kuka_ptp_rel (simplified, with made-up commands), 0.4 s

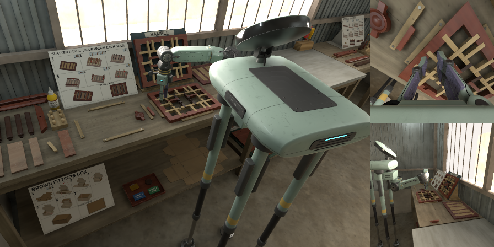R joints 28 109 -78 115 -68 92 35, 575 233 81, 0 0 -100, 82 -57 0, 22. Torso joints 578. Base. Camera -547 612 861, 70 -34 -63, -35 -93 11

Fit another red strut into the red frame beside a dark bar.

PTP_REL {A1 -5.62, A2 0.01, A3 -0.98, A4 -1.60, A5 -0.35, A6 0.06, A7 20.69}
SET_torso({t1 1.1})
